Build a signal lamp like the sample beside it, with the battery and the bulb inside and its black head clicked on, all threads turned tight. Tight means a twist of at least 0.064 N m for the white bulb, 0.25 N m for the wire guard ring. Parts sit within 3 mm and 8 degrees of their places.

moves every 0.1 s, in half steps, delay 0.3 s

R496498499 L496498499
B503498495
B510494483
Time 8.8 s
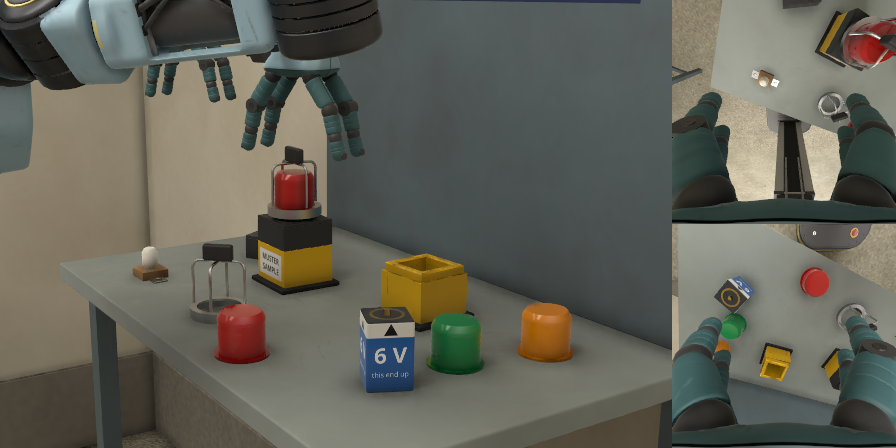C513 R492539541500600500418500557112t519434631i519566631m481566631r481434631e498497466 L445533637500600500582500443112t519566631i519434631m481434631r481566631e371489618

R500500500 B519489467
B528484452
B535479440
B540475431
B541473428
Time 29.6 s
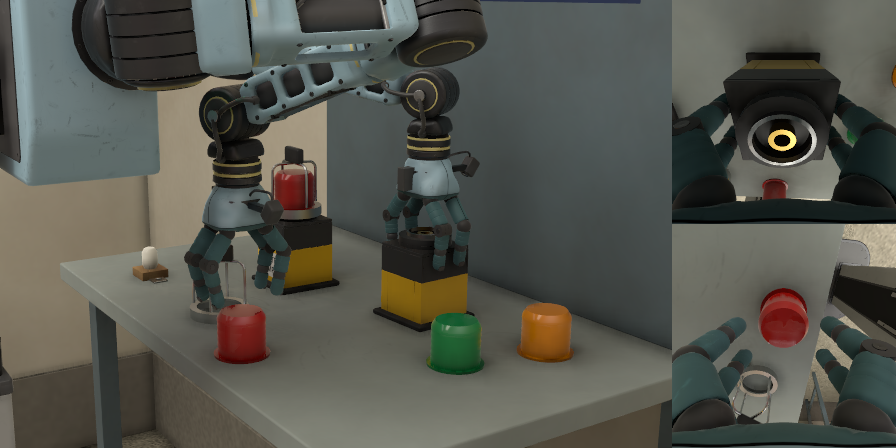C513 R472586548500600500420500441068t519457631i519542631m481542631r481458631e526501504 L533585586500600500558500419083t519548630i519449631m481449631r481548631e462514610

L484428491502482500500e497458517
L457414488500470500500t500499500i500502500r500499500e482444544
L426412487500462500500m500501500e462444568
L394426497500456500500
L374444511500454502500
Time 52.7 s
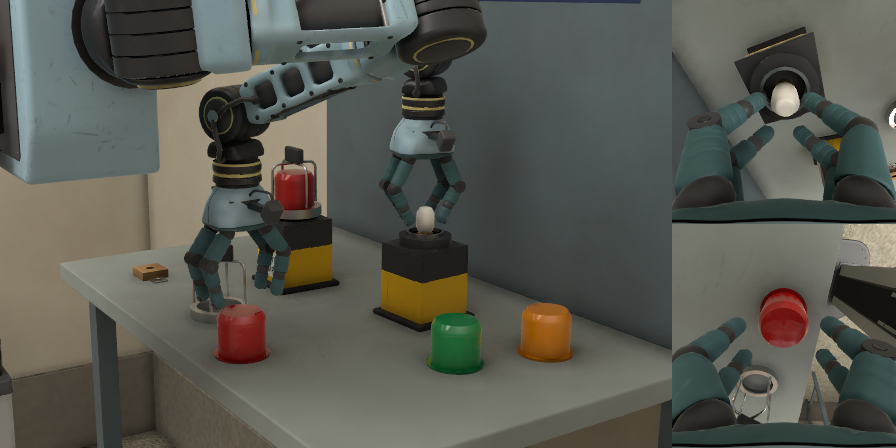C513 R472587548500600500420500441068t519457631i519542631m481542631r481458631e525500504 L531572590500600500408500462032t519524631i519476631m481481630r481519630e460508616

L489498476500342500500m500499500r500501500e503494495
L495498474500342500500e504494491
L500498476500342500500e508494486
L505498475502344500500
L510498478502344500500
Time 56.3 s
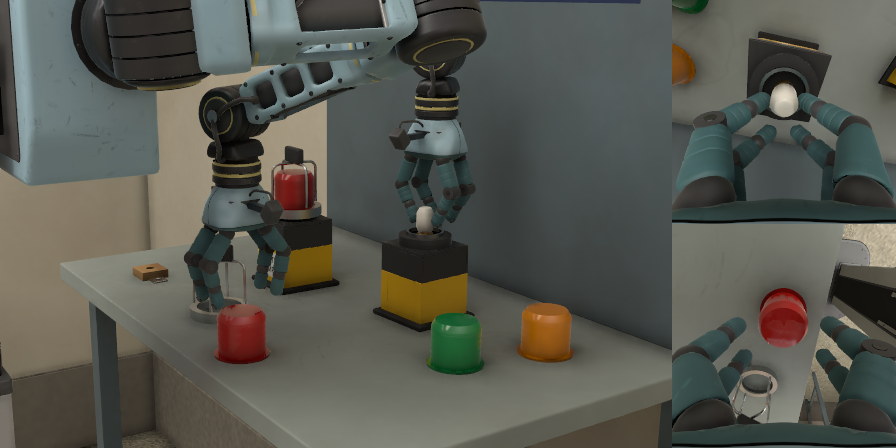C513 R472587548500600500420500441068t519457631i519542631m481542631r481458631e525500504 L536572589500600500428500569023t518520632i519480632m481484631r481515631e463507609

L502500477500642500500r500489494
L497500474500650500500
L493500473500654500500
L487500474500656500500
L481500477500658500500
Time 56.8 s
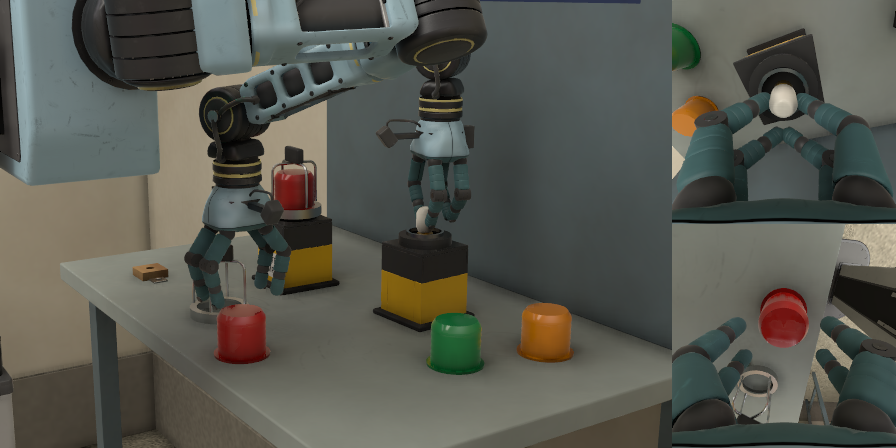C513 R472587548500600500420500441068t519457631i519542631m481542631r481458631e525500504 L538572587500600500479500598019t519517631i519482631m481494627r481505627e464507607

L478500480500658500500
L475500486500656500500
L472500491500656500500
L471500495498656500500
L470500502498656500500
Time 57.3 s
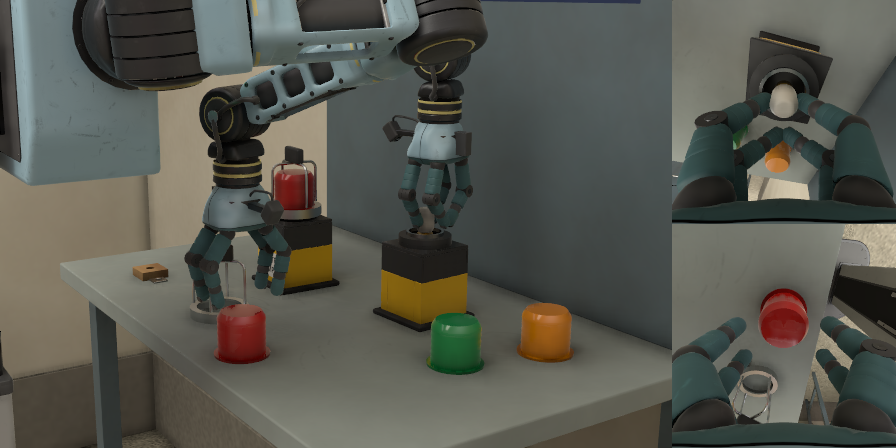C513 R472587548500600500420500441068t519457631i519542631m481542631r481458631e525500504 L536572582500600500574500567019t519517631i519482631m481494627r481505627e464507607

L471500507498656500500
L472500513500656500500
L475500517500658500500
L479500520500658500500
L484500523500656500500
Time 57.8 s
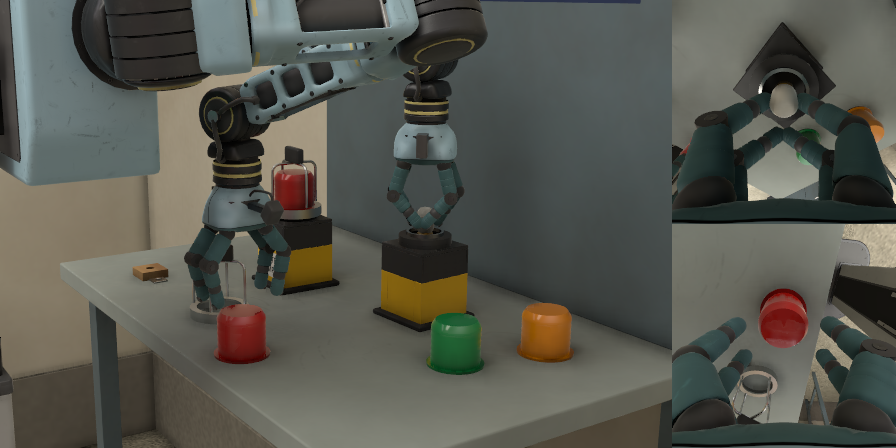C513 R472587548500600501420500441068t519457631i519542631m481542631r481458631e525500504 L532572581500600500598500480019t519517631i519482631m481494627r481505627e462507612

L489500527500656500500
L495500527500656500500
L501500526500656500500
L507500525500656500500
L510500523500656500500
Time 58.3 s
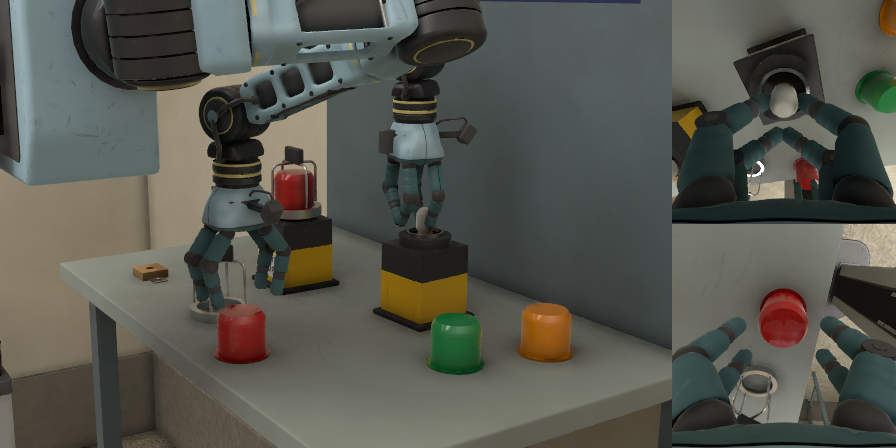C513 R472587548500600501420500441068t519457631i519542631m481542631r481458631e525500504 L528572585500600500521500402019t519517631i519482631m481494627r481505627e459507617

L516500519502658500500
L519500515502654500500
L518500509502640500500
L515500505500618500500
L511500502500580500500
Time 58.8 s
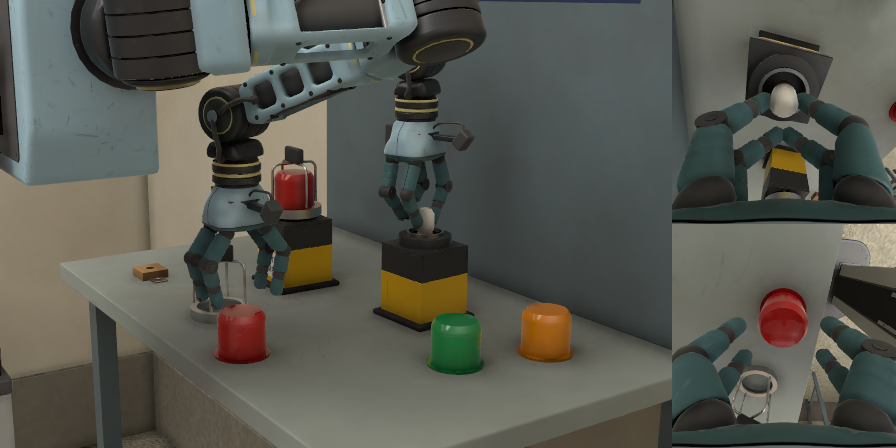C513 R472587548500600500420500441068t519457631i519542631m481542631r481458631e525500504 L530572589500600500426500433019t519517631i519482631m481494627r481505627e459508617

hold
hold
L498500500500506500500
hold
hold
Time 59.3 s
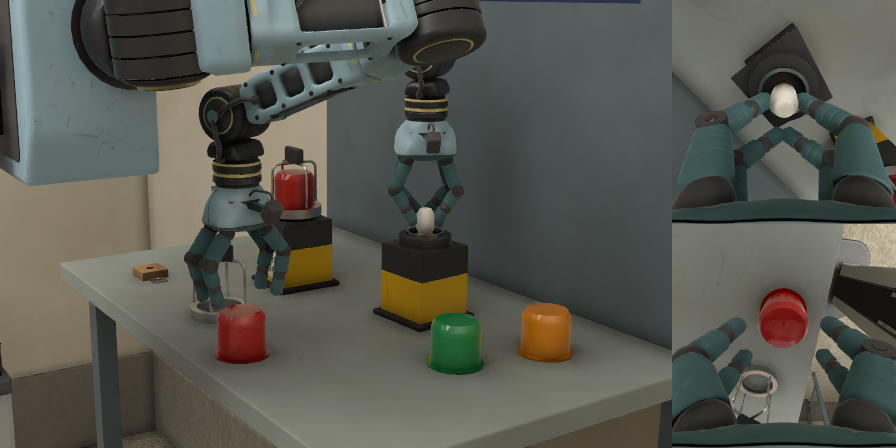C513 R472587548500600500420500441068t519457631i519542631m481542631r481458631e525500504 L533572591500600500400500499019t519517631i519482631m481494627r481505627e460508614

hold
R498518500 L498498500t500488496i499519493m500508496r500492496
R500534500 Lt500496499i500506498m500503499r500497499
R500550500 Lt500501500i500499500m500499500r500501500
R500554498 L498498500500496500500t500503500i500497500m500497500r500503500
R498550498 L494498499500474500500t500505500i500495500m500495500r500505500
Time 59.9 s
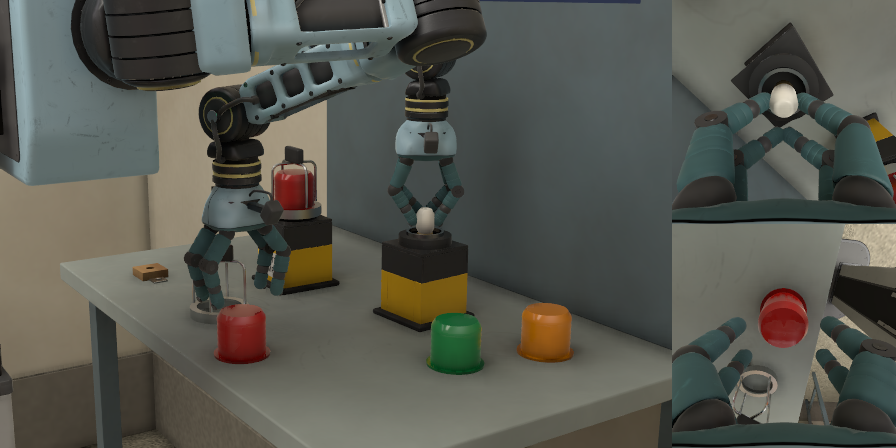C513 R472587548500600500420500441068t519457631i519542631m481542631r481458631e525501505 L533572591500600500400500501019t519517631i519482631m481493627r481505627e460508614

R498538498500500500500 L487498498500444500500t500506500i500494500m500489502r500512502
R498524498 L483498495502408500500t500504500i500497500m500488503r500513503
L478498492502380500500t500501500m500490503r500511503
L477500488500362500500m500494502r500507502
L479500486500352498500i500501500m500496501r500505501
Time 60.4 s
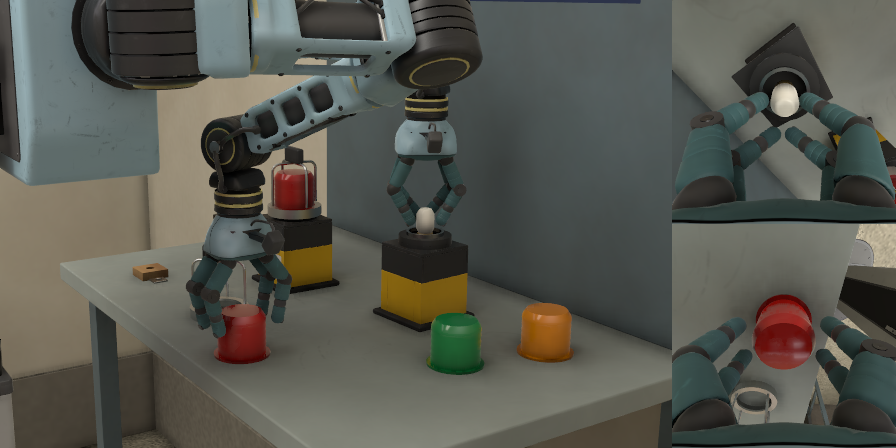C513 R472596548500600500420500441068t519457631i519542631m481542631r481458631e525507506 L533572591500600500400500491030t519523631i519477631m481488628r481511628e460508614

L482500481500348498500
L486498478500346500500e500494500
L489498476500344500500e505492493
L493498475500344500500
L500498476500346500500
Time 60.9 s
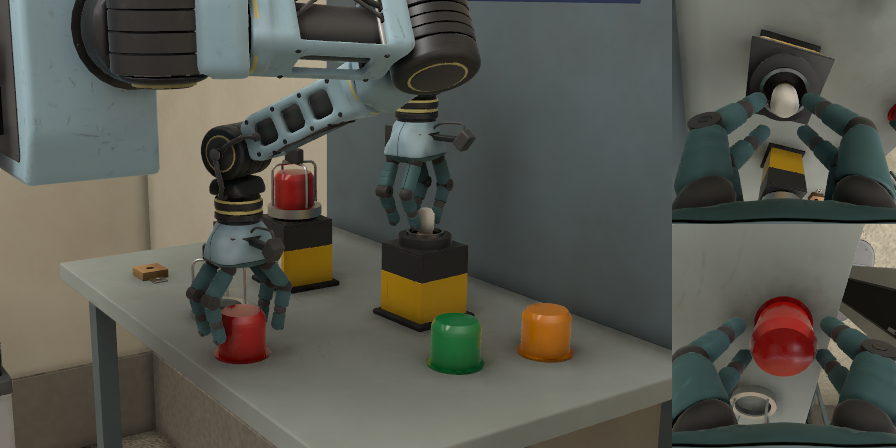C513 R472598548500600500420500441068t519457631i519542631m481542631r481458631e525507506 L529572589500600500444500417032t519524631i519476631m481477631r481523631e459508617

L504500477500346500500
L510500478500346500500
L513500481500346500500
L517498485500346500500
L518498488500348498500
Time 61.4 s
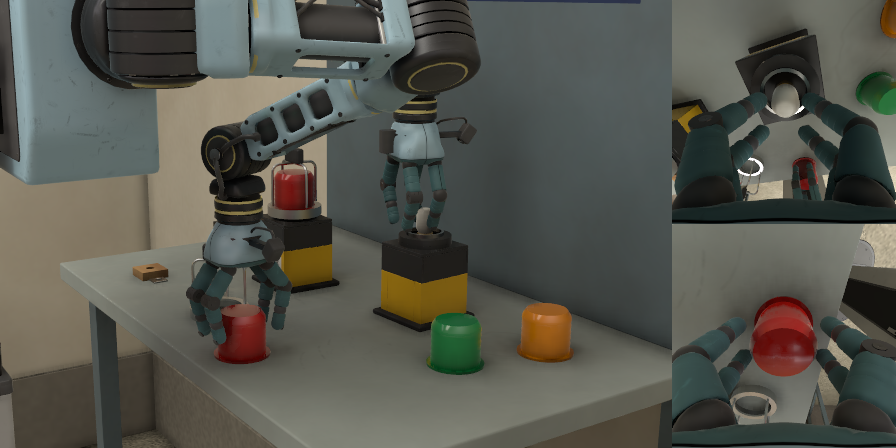C513 R472598548500600500420500441068t519457631i519542631m481542631r481458631e525507507 L529572584500600500542500409031t519524631i519477631m481477631r481523631e460507616

L517498493500362498500
L516498497500384500500
L510498498500422500500
L504498499500456500500
hold
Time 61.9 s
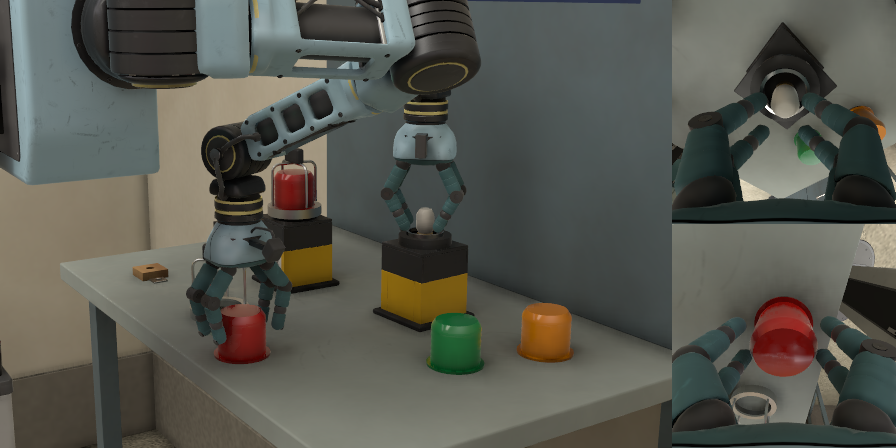C513 R472598548500600500420500441068t519457631i519542631m481542631r481458631e525507507 L532572581500600500599500488031t519524631i519477631m481477631r481523631e462507611

hold
hold
hold
L498500500t500494500i500506500m500506500r500494500
Lt500489500m500510500r500490500
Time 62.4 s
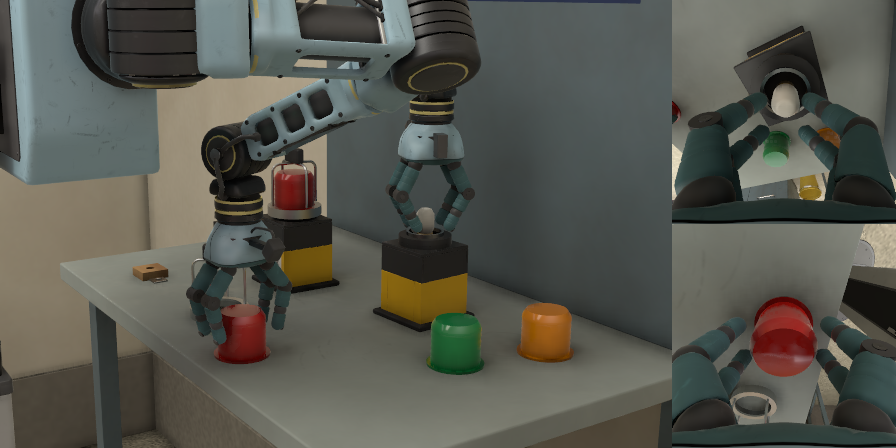C513 R472598548500600500420500441068t519457631i519542631m481542631r481458631e525507507 L534572581500600500597500523031t519524631i519477631m481477631r481523631e463507609

Lt500495500i500506500m500505500r500495500
Lt500501500i500506500m500505500r500495500
Lt500494498i500507498m500505498r500495498
L496498499500504500500t500486494i500518492m500516493r500484493
L494500499500526500500t500478491i500527486m500525487r500475487
L489500498500552500500t500477490i500529484m500523487r500477487
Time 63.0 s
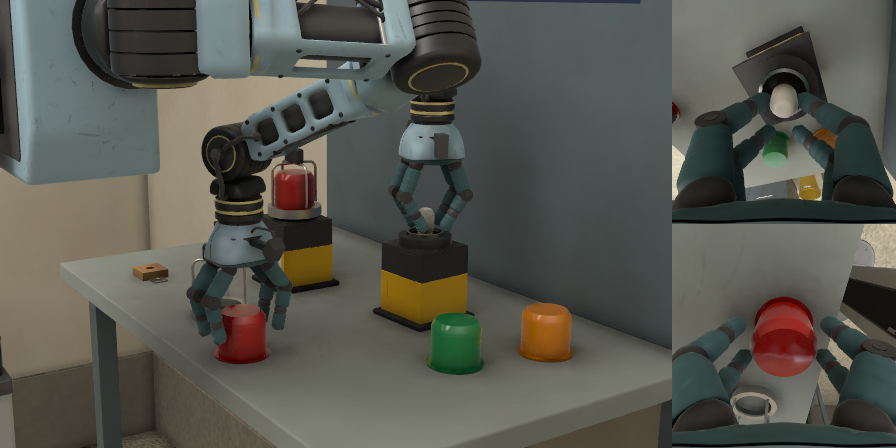C513 R472598548500600500420500441068t519457631i519542631m481542631r481458631e525507506 L534572581500600500597500523022t519519632i519481632m481484631r481516631e463507609

L484498499500580500500m500517490r500483490
L480498502500602500500
L477498506500620500500t500479491
L477498508500632500500
L478498514500640500500
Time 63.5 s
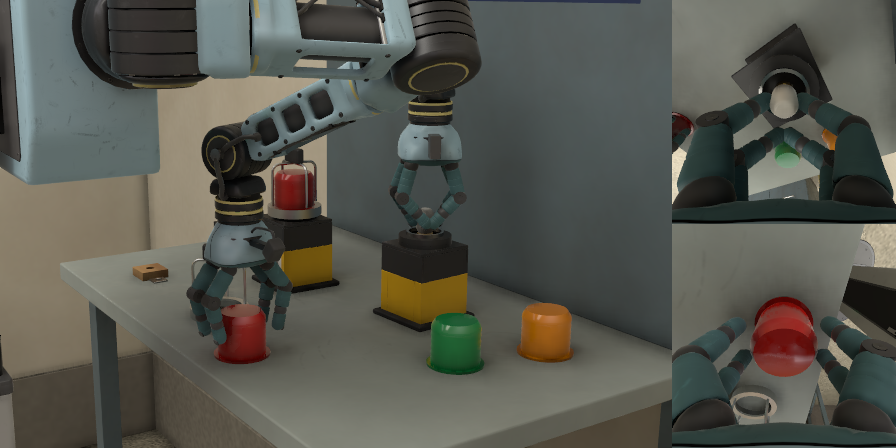C513 R472598548500600500420500441068t519457631i519542631m481542631r481458631e525507507 L533572581500600500600500501018t519517631i519483631m481495627r481505627e463507610

L481500518500644500500
L483500519500646500500
L488500523500646500500
L492500524500644500500
L496498523500638500500
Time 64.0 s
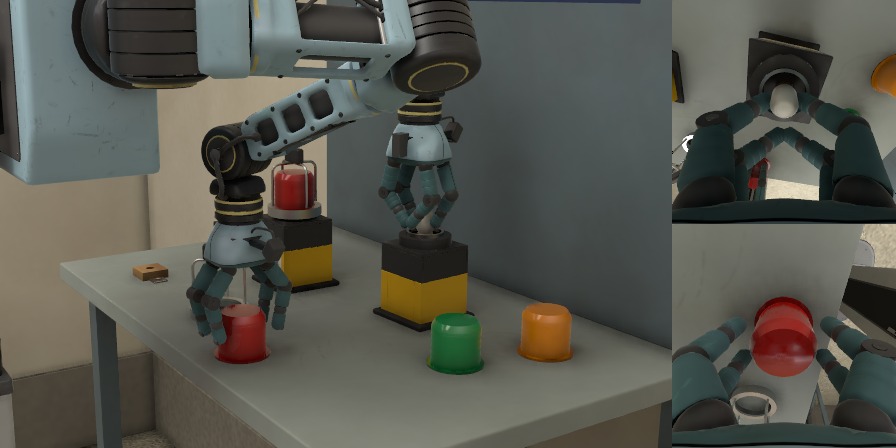C513 R472598548500600500420500441068t519457631i519542631m481542631r481458631e525507506 L530572583500600500566500425018t519517631i519483631m481495627r481505627e460507614

L500498520500628500500
L503498518500616500500
L505498515500600500500
L505498513500584500500
L504498509500564500500
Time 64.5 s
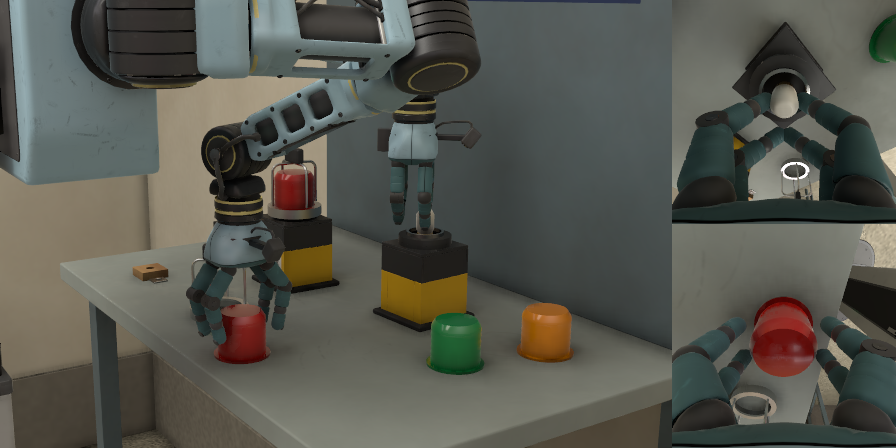C513 R472598548500600500420500441068t519457631i519542631m481542631r481458631e525507506 L528572587500600500486500401018t519517631i519483631m481495627r481505627e459507617

L503498508500548500500
L501498504500530500500
hold
hold
hold
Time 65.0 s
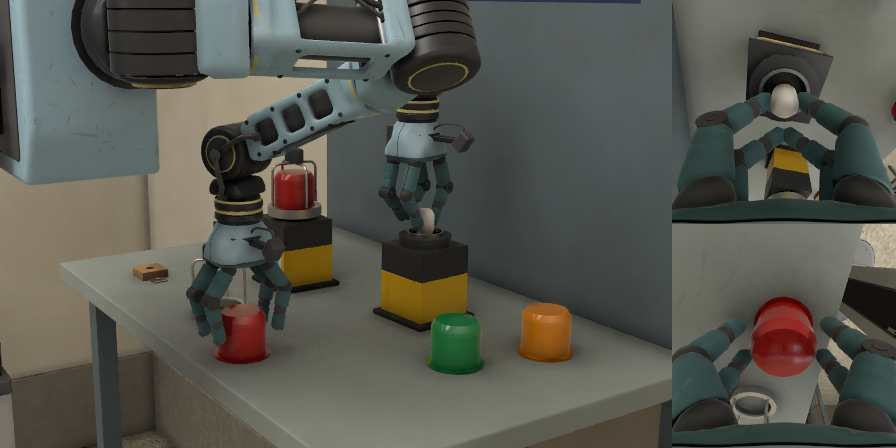C513 R472598548500600500420500441068t519457631i519542631m481542631r481458631e525507506 L530572589500600500430500429018t519517631i519483631m481495627r481505627e459508617

hold
hold
Rt500513501i500489500m500489500r500511500 Lt499489497i500516494m500509496r500491496
Lt500501500i500501500m500499500r500499500
Rt500512500i500489500m500489500r500511500 Lt500502500i500498500m500498500r500502500
Ri500495500m500495500 L496494501t500504500i500496500m500496500r500504500
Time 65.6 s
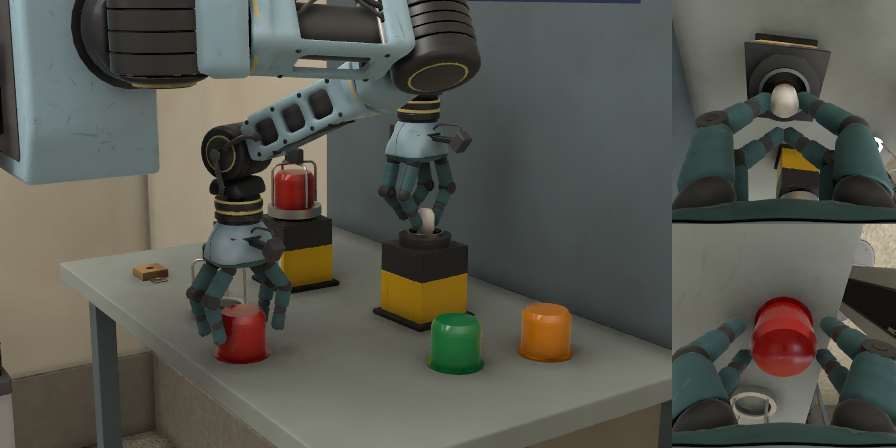C513 R472598548500600500420500441068t519457631i519542631m481542631r481458631e525507506 L530572590499600500425500434018t520517631i519483631m481495627r481505627e459508617

Rt500502499i500499499m500499499r500501499 L496482501t500506499i500493499m500490501r500511501
Rt500507498i500490498m500490498r500509498 L498466500t499507500m500487503r500513503
Rt500512497i500481496m500481496r500517496 L496442503t499502500i500496500m500488503r500512503
R498498498t500515496i500476494m500476494r500522494 L494420509i500499500m500491502r500509502
R498490500 L485406537
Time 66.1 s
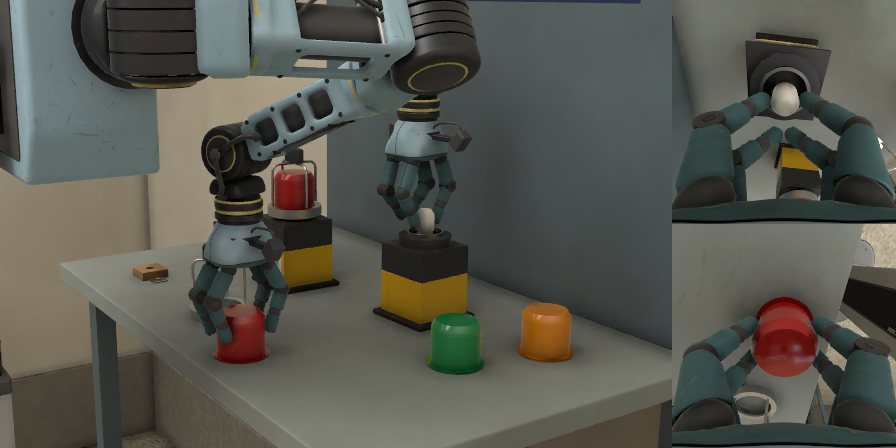C513 R472598548500600500420500441049t519469631i519534632m481533632r481468631e525507507 L530572590500600500425500434027t520522631i519479631m481490628r481510628e459507617

R498480500 L474402568m500496501
R503460504 L466410600r500502501
R509438506 L457422620
R528416519 L455438632
R546402530 L452448637
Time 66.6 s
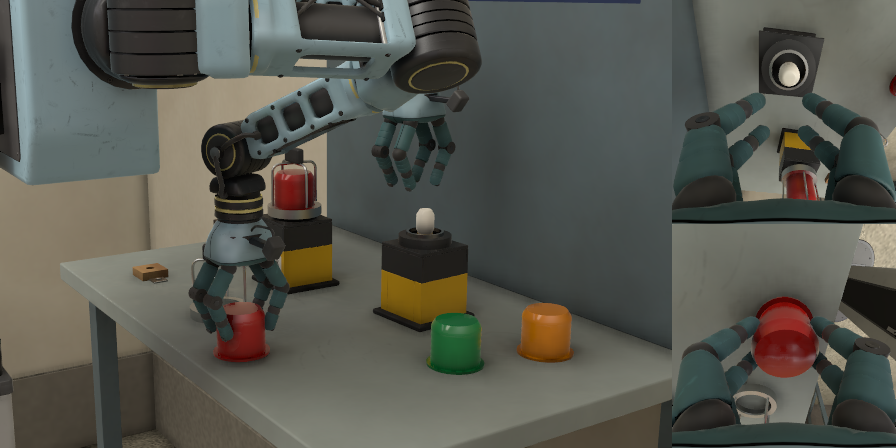C513 R472597548500600500420500441045t519471630i519532631m481531631r481470631e525507506 L529557594500600500425500434033t519524631i519475631m481477630r481523630e456501621

R567398543 L453460641
R583400552 L453468641
R596408557 L453480633
R603416562 L457490620
R608424565 L465502594
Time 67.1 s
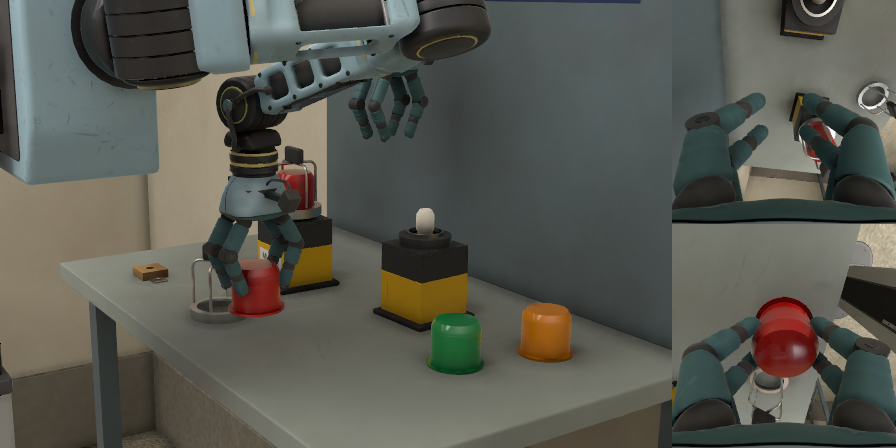C513 R478582552500600500420500441045t519471630i519532631m481531631r481470631e526498501 L521545619500600500425500434033t519524631i519475631m481476631r481524631e445496633

R612430567e496480501 L474512568
R614438568e493484516 L485514539
R617444570e491488526
R619450571
R619456570
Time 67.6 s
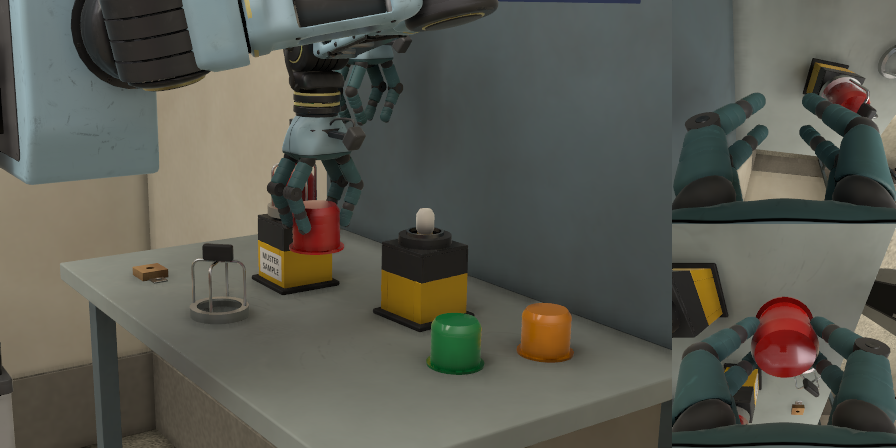C513 R498566565499600500420499441045t519471630i519532631m481531631r481470631e527492496 L513543641500600499425500434033t519524631i519475631m481476631r481524631e437496639

R614466566
R603476560
R582492548
R559504534
R534508520
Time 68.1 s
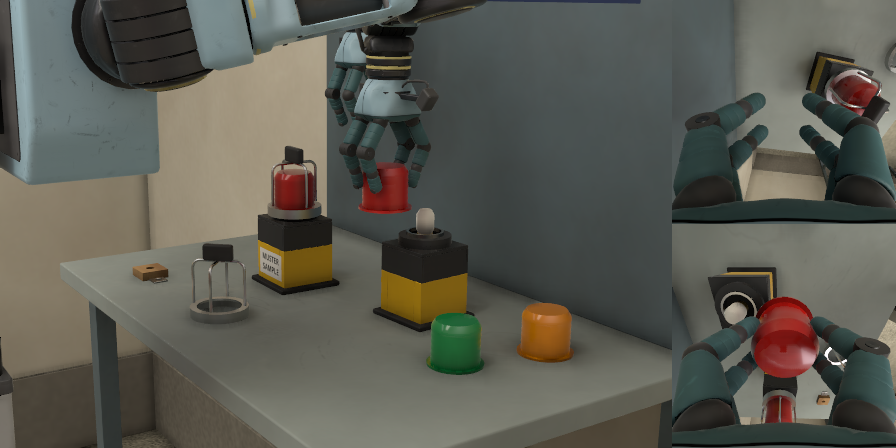C513 R521556579499600500420499440045t519471630i519532631m481531631r481470631e525491503 L513545644500600500425500434033t519524631i519475631m481476631r481524631e436496640

hold
R506504501
hold
hold
hold
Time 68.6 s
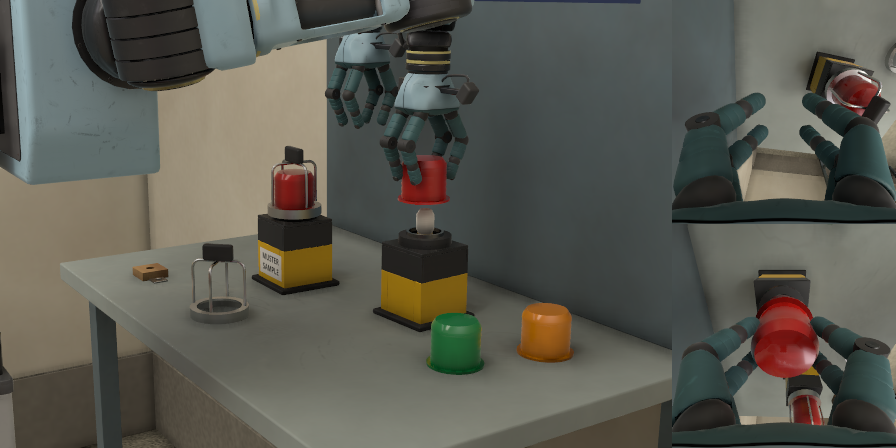C513 R532556586499600500420499440045t519471630i519532631m481531631r481470631e522493510 L513545644500600500425500434033t519524631i519475631m481476631r481524631e436496640

hold
hold
hold
R499498496 L499498494
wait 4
R497510496
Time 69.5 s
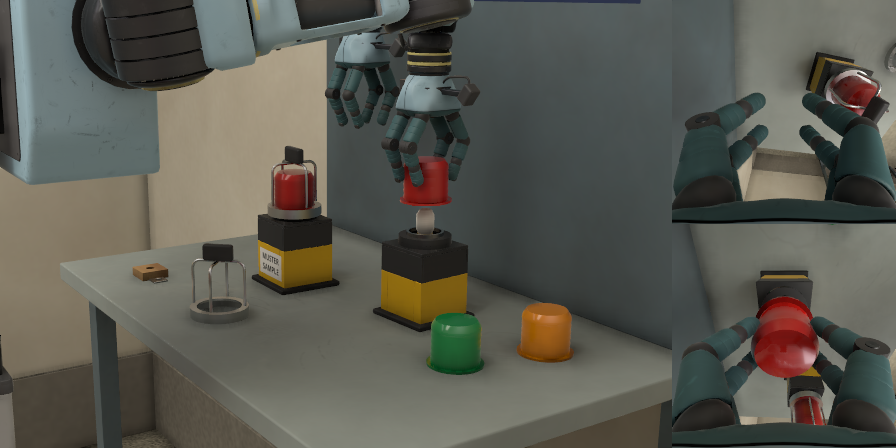C513 R533556586500600500420500441045t519471630i519532631m481531631r481470631e522494510 L513545644500600500425500434033t519524631i519475631m481476631r481524631e436496639

R497524496
R497538496
R497544496
R497542496
R498536498
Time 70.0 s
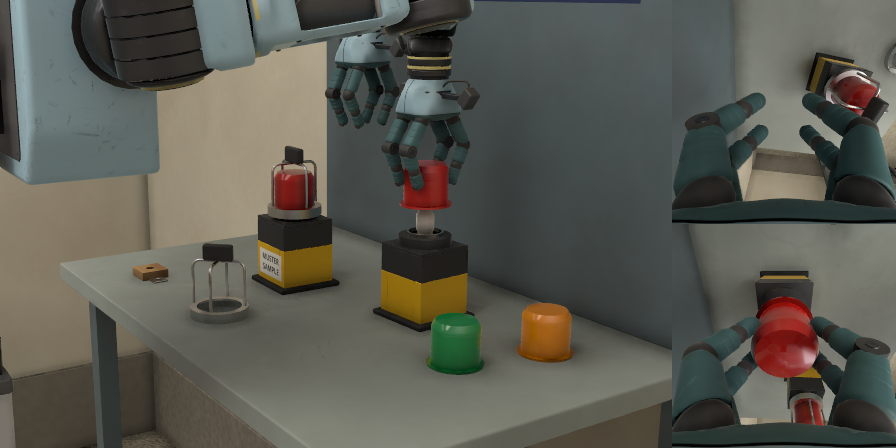C513 R533558586500600500420500441045t519471630i519532631m481531631r481470631e522494510 L513545644500600500425500434033t519524631i519475631m481476631r481524631e436496639

R499528496
R500522498
R500516498
R498512498t499513497i501477493m501477493r501520495
R497508496
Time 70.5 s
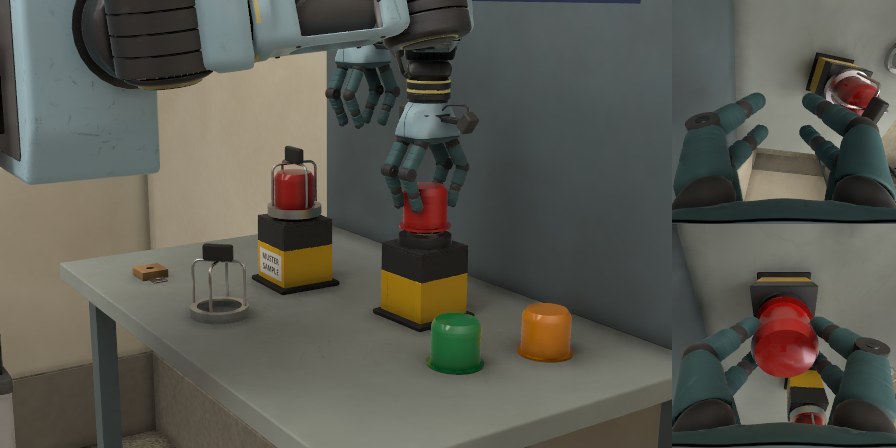C513 R533565586500600500420500441045t519471630i519532631m481531631r481470631e523498510 L513545644500600500425500434033t519524631i519475631m481476631r481524631e436496639

Ri501477493m501477493r501520495
Ri501478494m501478494r501521495
hold
hold
Rt500507499i501489498m501489498r501511498
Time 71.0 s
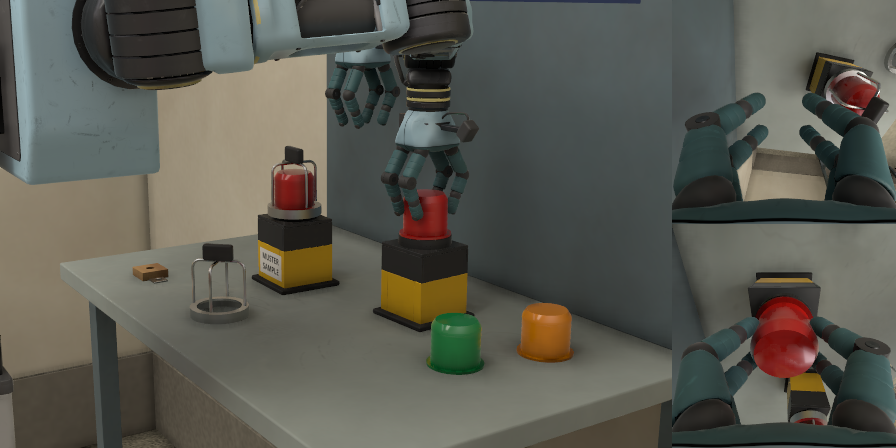C513 R533568586500600500420500441045t519470630i519531631m481531631r481469631e523499511 L513545644500600500425500434033t519524631i519475631m481476631r481524631e436496639

Rt500501500i500500499m500500499r500500499
Rt500498500i500502500m500502500r500498500
R498494498t500496500i500504500m500504500r500496500
R498482498t500492500i500507500m500507500r500492500
R498466498t500492500i500508500m500507500r500492500
R497442496500494500500t500495500i500504500m500504500r500495500
R493422497500486500500r500499500
R463414497500478500500
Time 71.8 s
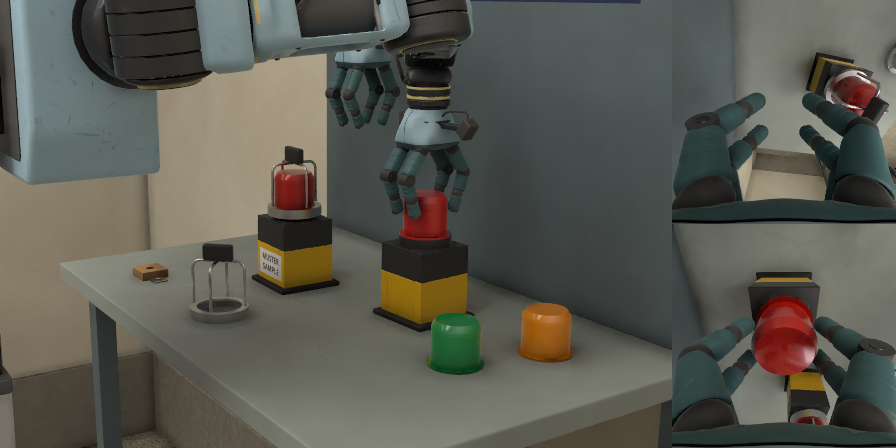C513 R533567586500600500420500441057t519464631i519537631m481537631r481463631e523499511 L513545644500600500425500434033t519524631i519475631m481476631r481524631e436496639

R429416499500472500500
R392442500500468500500
R368468500500466500500
R356498500500466500500
R351516499498466500500
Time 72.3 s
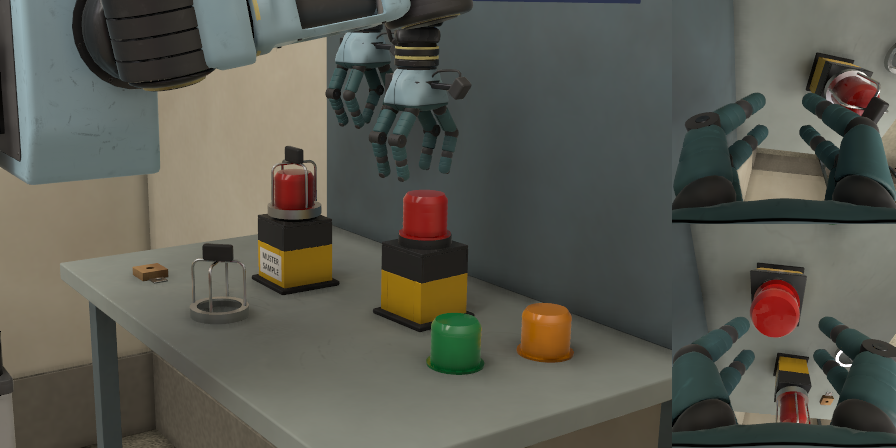C513 R527553586500600500427500432063t519461631i519540631m481539631r481460631e522493509 L513545644500600500425500434033t519524631i519475631m481476631r481524631e436496639

R351530499498466500500e480500536
R354538501500466502500e476504545
R356546500500464502500
R358552500500464502500
R359558498500464502500
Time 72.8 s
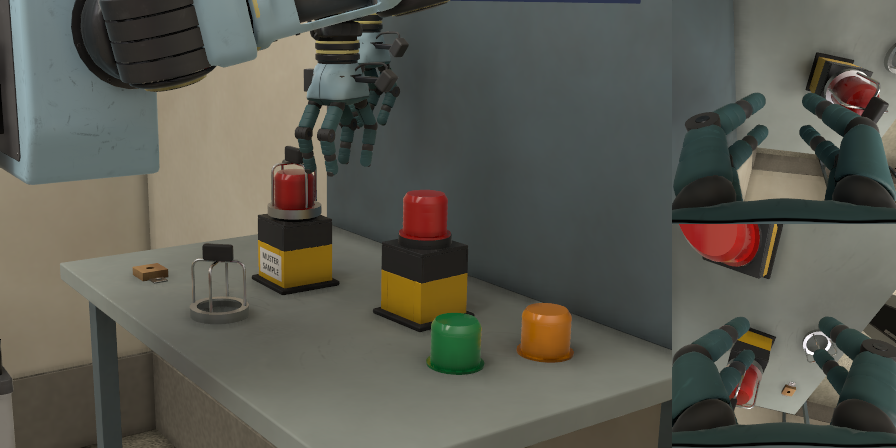C513 R500553587501600500444500417063t519461631i519540631m481539631r481461631e520489512 L513545644500600500425500434033t519524631i519475631m481476631r481524631e436496639

R365564499500466502500
R380568498500466502500
R398568499500466502500
R424564498500470502500
R449554497500474502500
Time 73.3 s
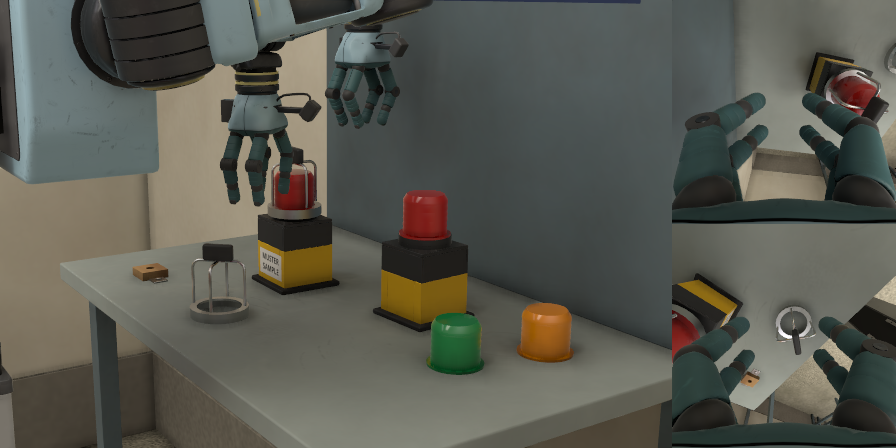C513 R473564587501600500465500406063t519461631i519540631m481539631r481461631e514492523 L513545644500600500425500434033t519524631i519475631m481476631r481524631e436496639

R471536497
hold
R495508497502496500500
hold
R499500496
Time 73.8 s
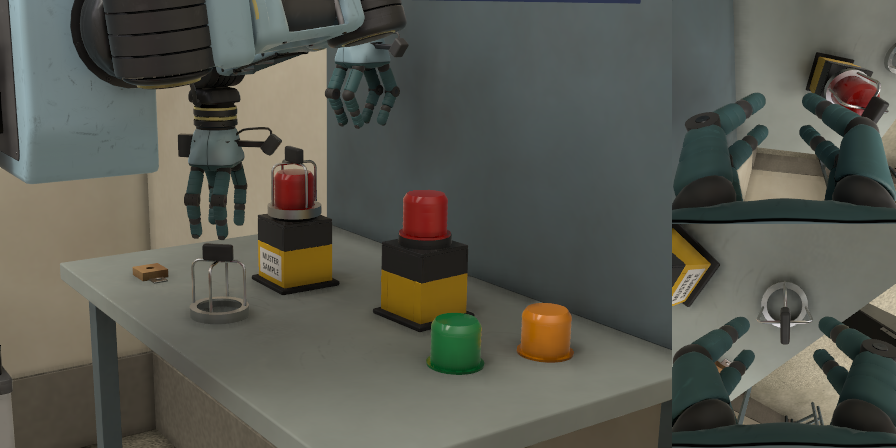C513 R461575588500600499482499402063t519461631i519540631m481539631r481461631e507498531 L513545644500600500425500434033t519524631i519475631m481476631r481524631e437496639

hold
R499500496t500506500i500494500m500494500r500506500
R500510498500502500500t500512500i500488500m500488500r500512500
R500524498t500512500i500488500m500488500r500512500
R500534498t500512500i500488500m500488500r500512500
R499540496500502500500t500501500i500498500m500498500r500502500
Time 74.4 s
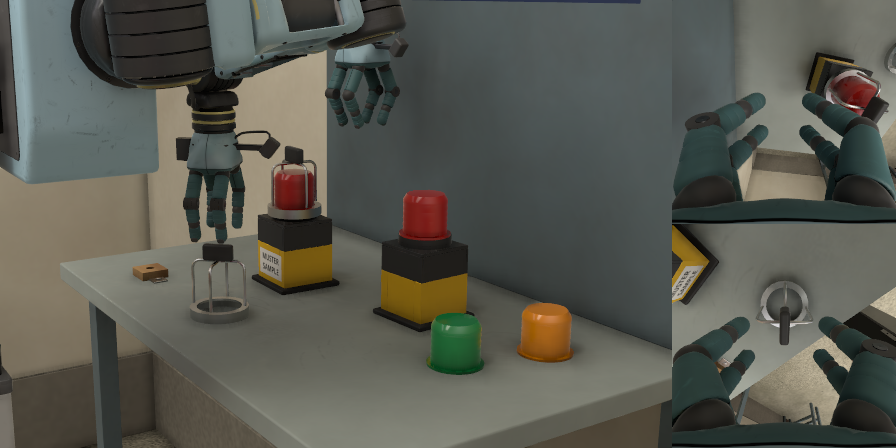C513 R460576588500600500483500401061t519462631i519539631m481538631r481462631e507499531 L513545644500600500425500434033t519524631i519475631m481476631r481524631e436496639

R501536496t500505499i500491498m500491498r500509498
R501526496t500503500i500495500m500496500r500504500
R499516496
R499508496i500497500m500497500r500503500
Rt500507498i500489497m500488497r500512497
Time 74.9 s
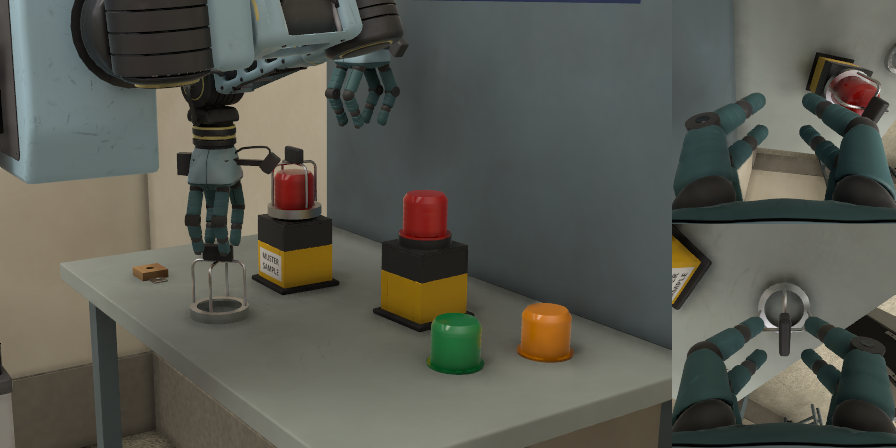C513 R460582588500600500482500402036t519474631i519526631m481525631r481474631e507502532 L513545644500600500425500434033t519524631i519475631m481476631r481524631e436496639

Rt500503499i500496499m500496499r500504499
Rt500499501i500502501m500503501r500498501
Rr500494502
Rt500503501i500497501m500498501r500503501
Ri500498500m500498500r500502500
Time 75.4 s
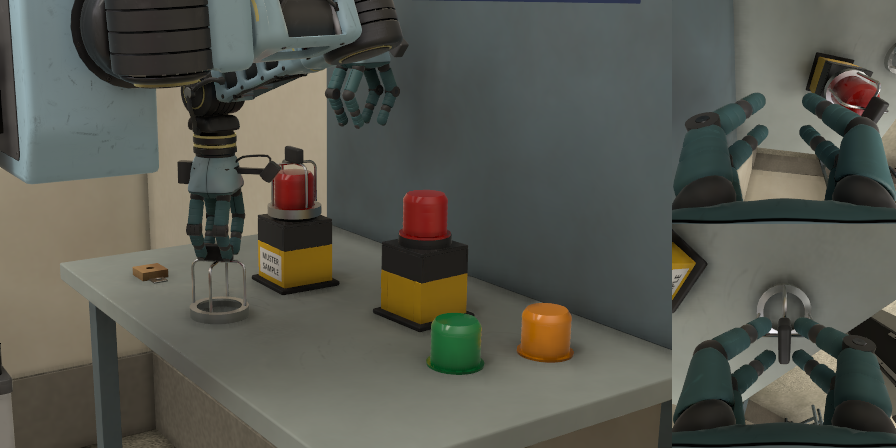C513 R460584587500600500482500402018t519482630i519516629m481515629r481485629e506503532 L513545644500600500425500434033t519524631i519475631m481476631r481524631e436496639

Rt500509497i500488496m500487496r500512496
Rt500504500i500497500m500496500r500503500
Rt500503501i500498501r500502501
Rt500501500i500497500m500497500r500503500
Rt500513494i500479490m500479490r500521490
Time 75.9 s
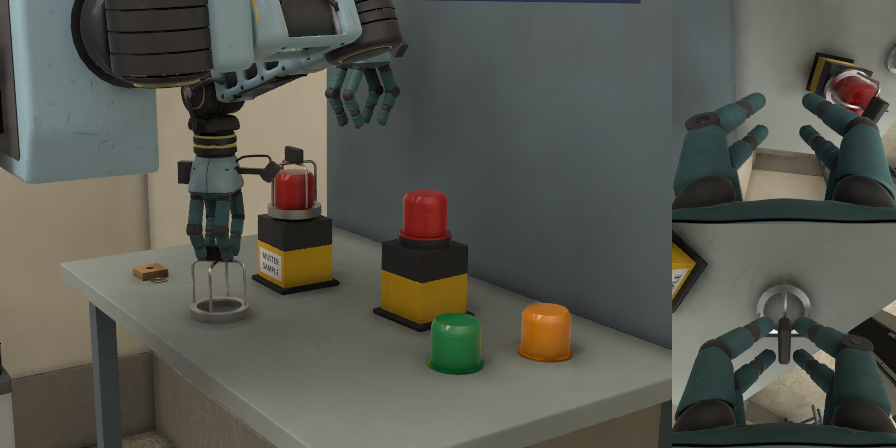C513 R460584587500600500482500402015t519485630i519515630m481516630r481485630e506503532 L513545644500600500425500434033t519524631i519475631m481476631r481524631e436496639

Rt499523486i500466477m500466477r500534477
R500498498t499525484i500464473m500463472r500537472
R500490498m500464473r500536473
R500480498t500523486i500465474
R501460496500492500500
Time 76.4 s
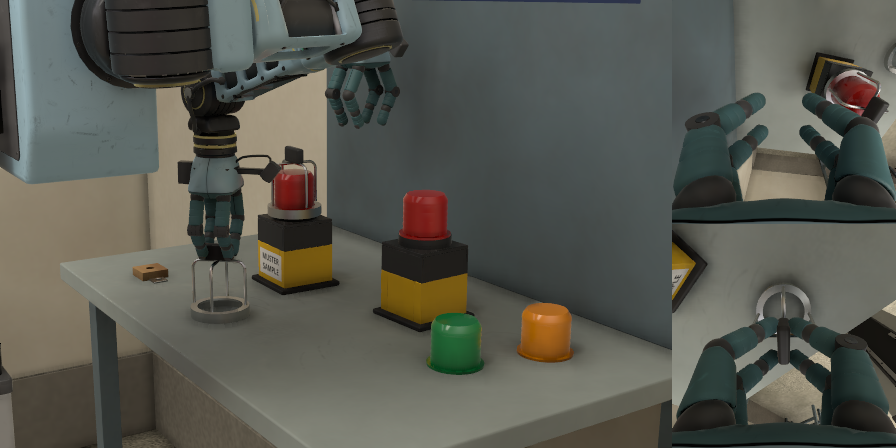C513 R461584587500600500482500402006t519489629i519511629m481511629r481489630e506503532 L513545644500600500425500434033t519524631i519475631m481476631r481524631e436496639

R506440497500482500500
R520414496500470500500
R534396498500460500500
R556388496500456500500
R572388495500452500500
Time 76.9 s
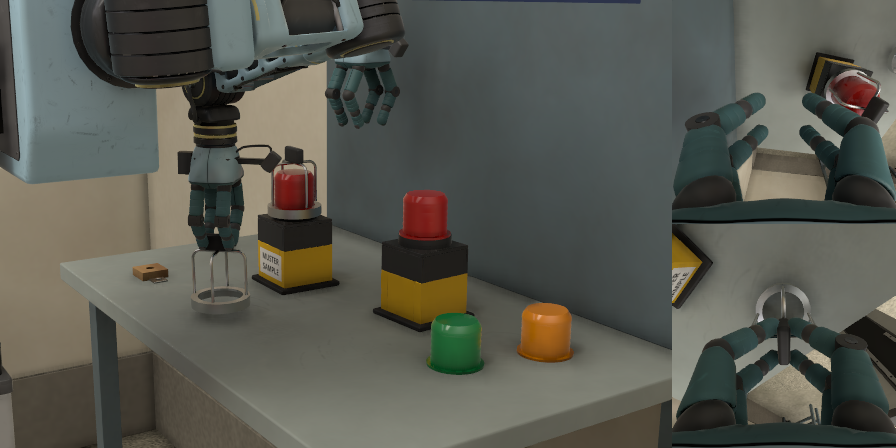C513 R461581587500600500484500401005t519489629i519510629m481511629r481489629e507500531 L513545644500600500425500434033t519524631i519475631m481476631r481524631e436496639

R588394494500452500500
R599402496500452500500
R609414496500452500500
R617422495500452500500
R621430494500452498500
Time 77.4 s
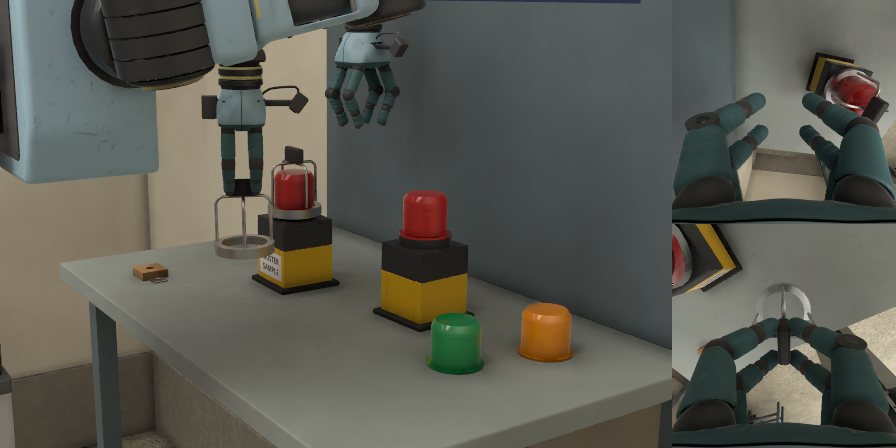C513 R471559587500600500514500401005t519489629i519510629m481511629r481489629e513492524 L513545644500600500425500434033t519524631i519475631m481476631r481524631e436496639

R625436493500452498500
R629444492500452498500
R631450492500452498500
R633458494500452500500
R633464494502450500500
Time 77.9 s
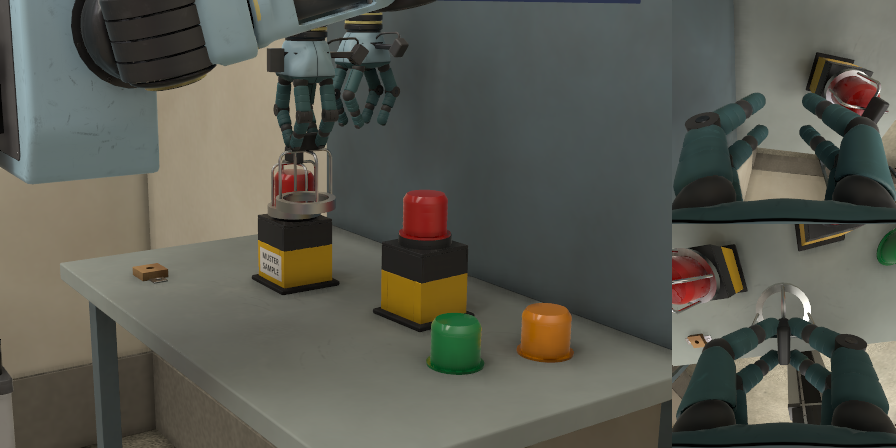C513 R494544587499600500544500410005t519489629i519510629m481511629r481489629e519488514 L513545644500600500425500434033t519524631i519475631m481476631r481524631e436496639

R627474495502450498500
R615484493502452498500
R590496493500458498500
R566506494500464498500
R538510497500476498500
